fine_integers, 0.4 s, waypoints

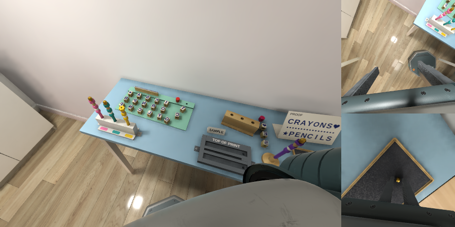R -74 -862 33, 0 0 -100, -100 -2 0, 25. L 423 456 390, 0 0 -100, 0 -100 0, 128. Base. Camera 121 -26 651, 57 -21 -80, -35 -94 0
-7387,-86168,3295,-22394,21980,-33,2515,42313,45592,39008,-31407,-18,16,12800,0,0,0

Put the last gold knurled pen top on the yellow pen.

-7373,-86184,2083,-22402,21982,-39,2515,42317,45595,39005,-31414,-13,12,12800,-3,-5,-4
